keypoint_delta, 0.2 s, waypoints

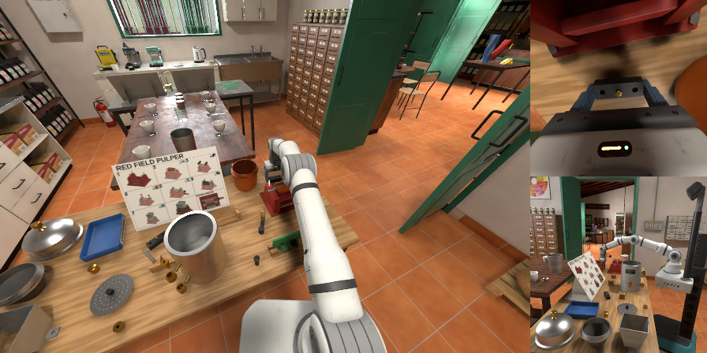R 55 702 775, 0 100 -1, -96 0 -28, 82. Base. Camera 719, 0 66 75, 100 0 0

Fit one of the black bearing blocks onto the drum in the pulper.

R500477500490501498510501503 B500500500
